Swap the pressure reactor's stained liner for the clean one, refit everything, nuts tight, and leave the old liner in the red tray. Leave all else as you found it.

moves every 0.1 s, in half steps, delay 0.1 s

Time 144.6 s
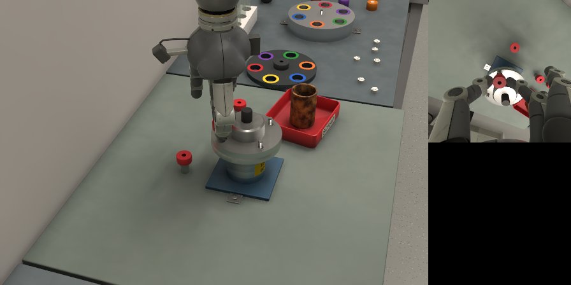C537 R501640449500600500488500599027t500473676i530601674m500524678r470602674e580531405

Rt500496499m500503499r500498501
Rt500495500i500511493m500505500r500511493
Rt500497500i500517488r500514491
R500496500t500496500i500518487m500505500
R500476500t500494500i500513490m500506500r500507495
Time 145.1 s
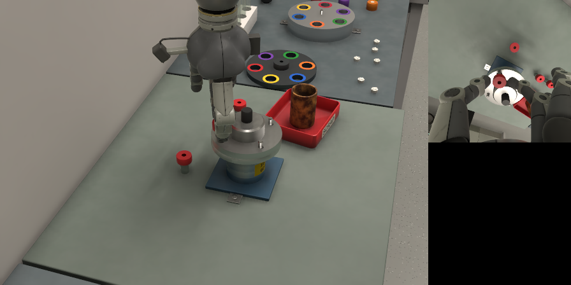C537 R501640449500600500489500599037t500469676i530613666m500529678r470613667e580531405

R498458501i500508494r500505496
R489458505500498500500r500505496
R477474513500496500500i500502498r500507494
R457506523500494500500m500501500r500507494
R442534531500494500500i500501499
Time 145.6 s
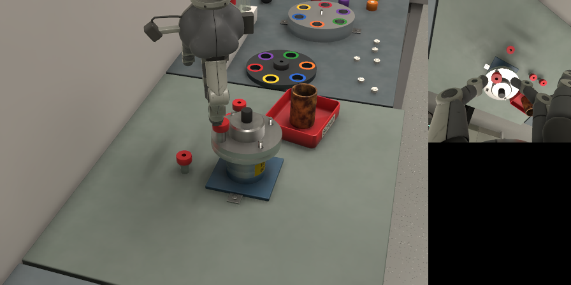C537 R495632452500600500486500599048t500463676i530622659m500534678r470622659e577532407

R440558532500494500500i500504496
R448572528500494500500
R466572518501496502500i500504497
R482566509501496502500
R497548503i500502498
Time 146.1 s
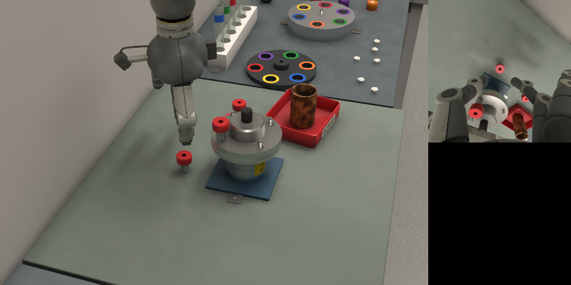C537 R484650458501600500481501598048t500463676i530624657m500534678r470624657e562543413

R500530500501498502500
R500514500
R500506500
hold
hold
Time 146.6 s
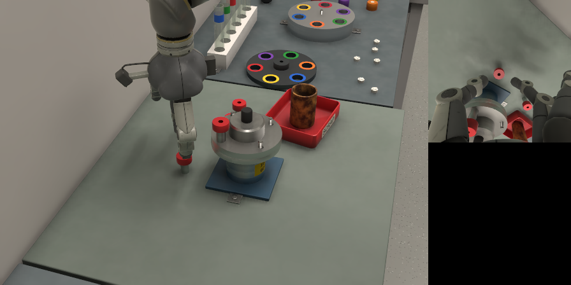C537 R484655458500600500480500598048t500463676i530625656m500534678r470624657e561544413

hold
hold
R500514500t500504500m500496500
R500530500m500495500
R500538500t500504500m500495500
R502538499t500504500m500495500
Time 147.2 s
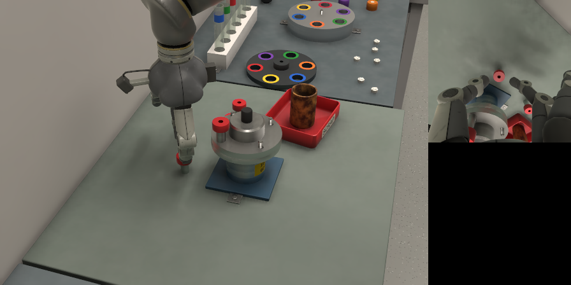C537 R483659458500600500480500598042t500466676i530625656m500531678r470624657e560545414

R502530499t500504500m500495500
R500518500t500504500m500495500
R500508500t500504500m500495500
R500504500t500504500m500495500
Rt500504500m500495500
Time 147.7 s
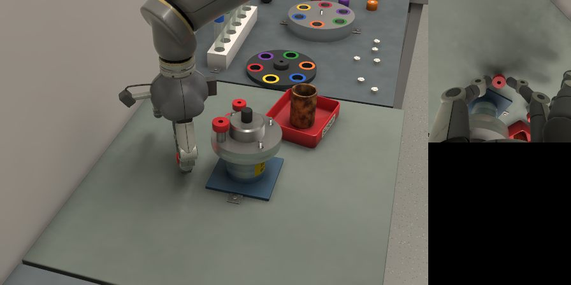C537 R484665458500600500480500598029t500472675i530625656m500524678r470624657e557547415

Rt500500501m500499499
Rt500505499i500496503m500491497r500499501
Rt500510496i500493506m500483493r500495504
R500498500t500514495i500493506m500479492r500491508
R500480500500498500500i500492506
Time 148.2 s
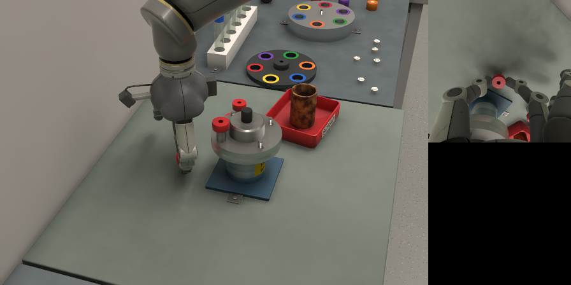C537 R484665458500600500480500598024t500474675i530620660m500521677r470621660e557547415

R502456499500496500500t500514495i500492506m500479492r500492506
R504428499500492500500i500492506r500492506
R508410500500490500500i500492505r500492505
R519402501500490500500t500513496i500492505r500493504
R532400501500490500500i500492505
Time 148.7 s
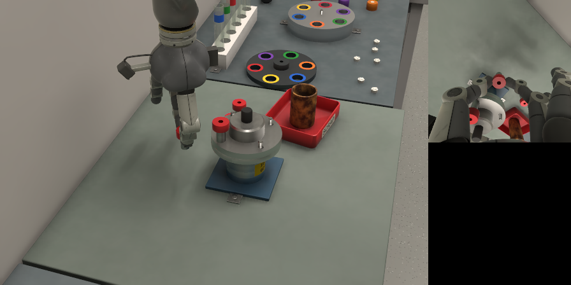C537 R485648458500600500474500596024t500474675i530608669m500521677r470608670e563542413

R549408503499488498500i500492505r500494503
R564420505499488498500i500493504r500493504
R581442506499490498500
R595462506499490498500r500495502
R601484504499488498500
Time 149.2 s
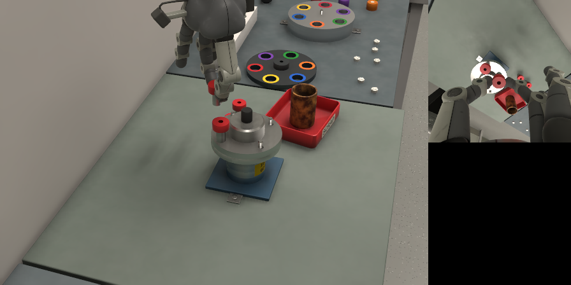C537 R502627459499600500463499593024t500474675i530598675m500521677r470599675e581531409

R597502505499488498500i500499500r500497501
R576524505499490498500
R551540502499490498500i500498500r500498501
R525544501499492498500i500497501
R509534502499494498500
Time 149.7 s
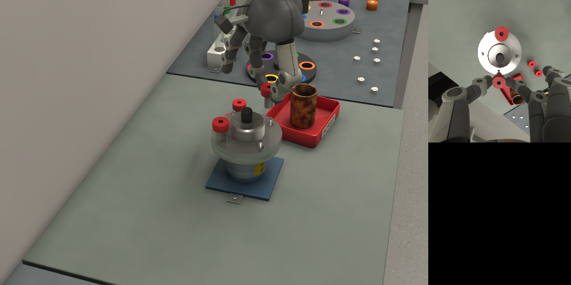C537 R523631460499600500454500589024t500474675i530596676m500521677r470595676e597525405

R502518499
R499506498
hold
R500500500
hold
hold
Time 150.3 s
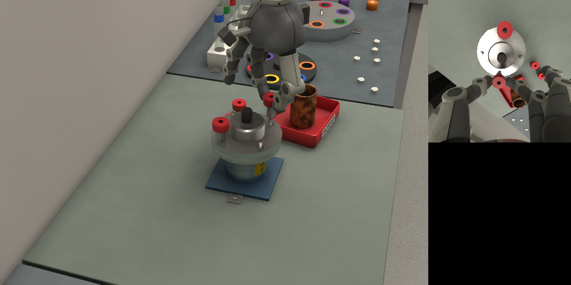C537 R523635460500600500452500588024t500474675i530594676m500521677r470595676e595525406

R501504502
R499508502
R499510502
R500508500
R502508499
R500508500
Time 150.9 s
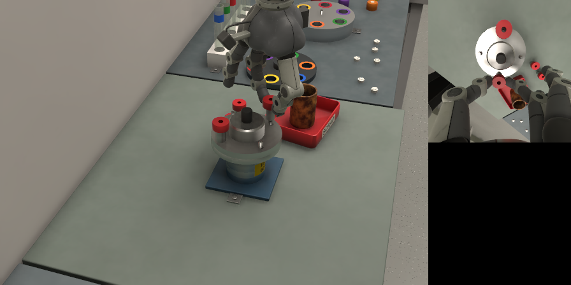C537 R523637460500600500452500588024t500474675i530594676m500521677r470595676e594526407

R500510500
R500510500500504500500
R500504500500528500500
R499500498500548500500
R499502498500534500500
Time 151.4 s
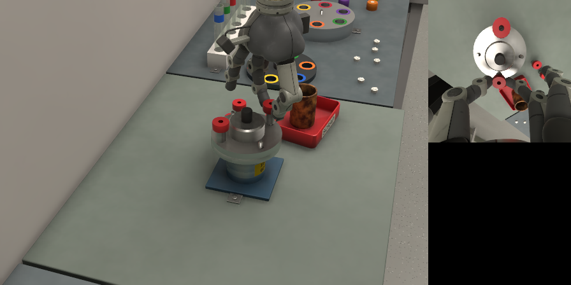C537 R523639461500600500461500592024t500474675i530594676m500521677r470595676e593526407

R499500498500512500500
hold
hold
Rt500507498m500489497
R499498498t500499500m500499500
Rt500498500m500501500
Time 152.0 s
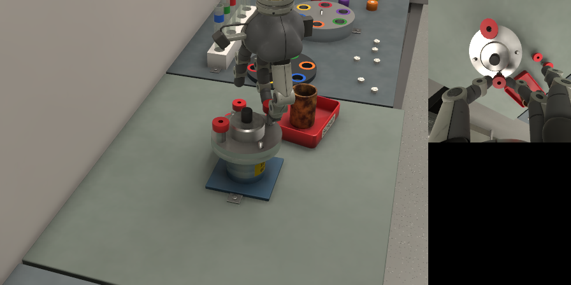C537 R523639461500600500475500597025t500474675i530594676m500522678r470595676e593526407

R499496498t500497500m500502500
R499494502t500496500m500503499
R496494507t500494500i500509496m500507499r500508496
R479496521t500496500i500517491m500507500r500517491
R461498532t500497500i500517490r500517490
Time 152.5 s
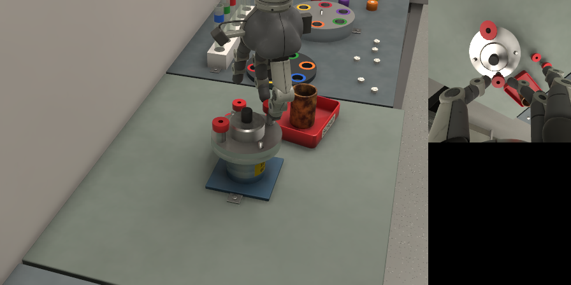C537 R522638461500600500475500597037t500468675i530599674m500528677r470599674e593526407

R456498544i500516489r500516489
R467500551i500514489r500514489
R506500542t500505499i500511492r500511492
R542500523t500504500i500507495r500507495
R554500507t500501500
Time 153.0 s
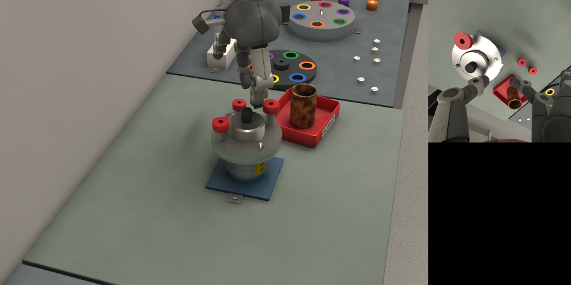C537 R516638472500600500475500597039t500469675i530623658m500531678r470623658e584530412

R554500491t500494502
R546504470t500491502i500500499
R536504452t500488503r500501499
R499504452t500485504i500503497r500502498
R458504470t500487503i500503497
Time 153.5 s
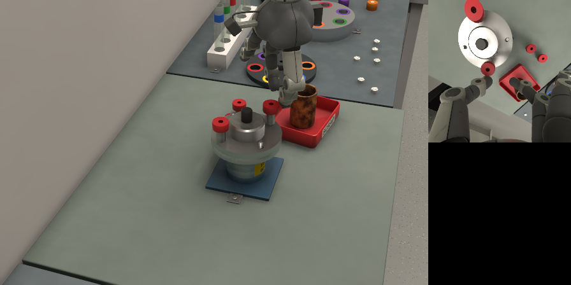C537 R528637466500600500475500597039t500469675i530620661m500531678r470623659e594526408

R448502494t500495501i500503497
R454500513i500503497
R459500531t500505499i500503497
R464500542t500508499i500503497
R501502539t500510498
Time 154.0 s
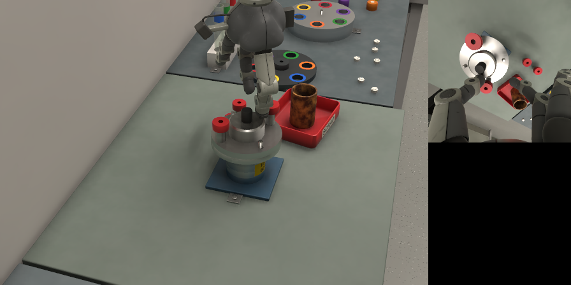C537 R515638468500600500475500597051t500457677i530619662m500531678r470623659e586529410

R542502523t500509498i500506494
R556500505t500505499
R558500492
R549502469t500491503
R537504456t500488503
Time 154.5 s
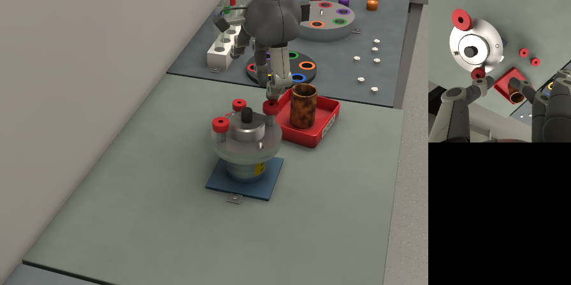C537 R526638471500600500476500597030t500478672i530619662m500531678r470623659e592527410

R498504457t500484504
R457502473t500485503
R448502494t500491502
R453500511
R458500527t500504500
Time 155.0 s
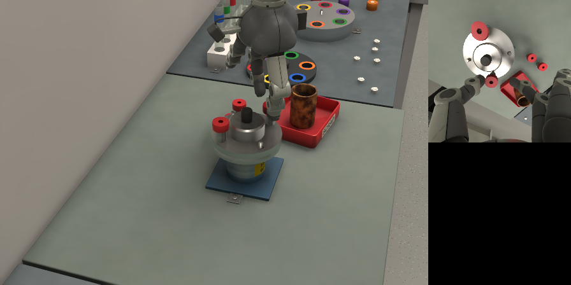C537 R520638465501600500475500597052t500456677i530619662m500531678r470623659e591527408

R462500540t500508499
R500504537t500510499
R542504523t500510499
R556500507t500506499
R563500496t500499500
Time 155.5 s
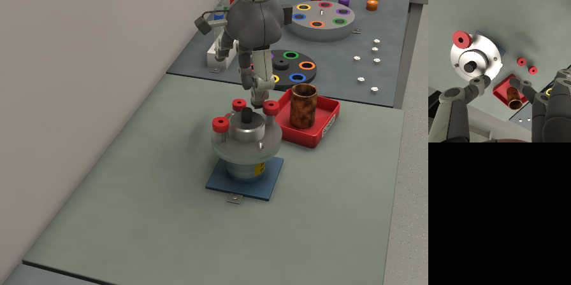C537 R520638473500600500476500597033t500475674i530619662m500531678r470623659e587529412

R554502470t500491502
R539504453t500489503
R498502457t500485503
R455502473t500487503
R446502493t500491501
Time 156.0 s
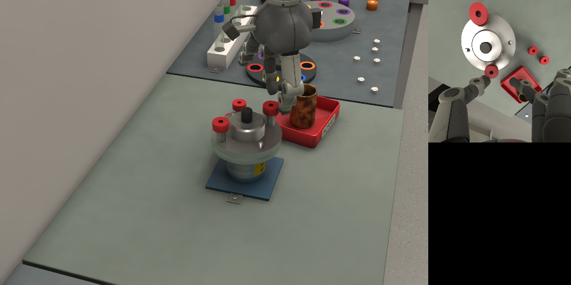C537 R524638465500600500475500597047t500461677i530619662m500531678r470623659e592526408

R453500511t500499500
R458500529t500504499
R464500542t500507499
R500502537t500510499
R540502524t500510499
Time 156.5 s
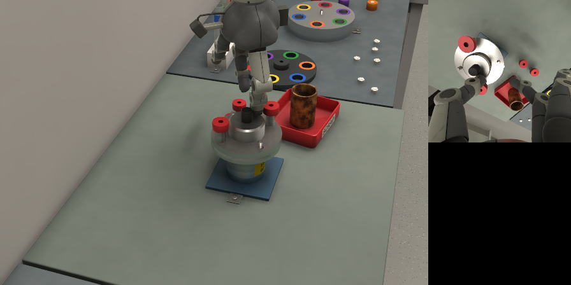C537 R514639470501600500475500597049t500460676i530619662m500531678r470623659e584530412

R540500509
R530500504
Rt500494502
R503504495t500492502
R507504494t500491502
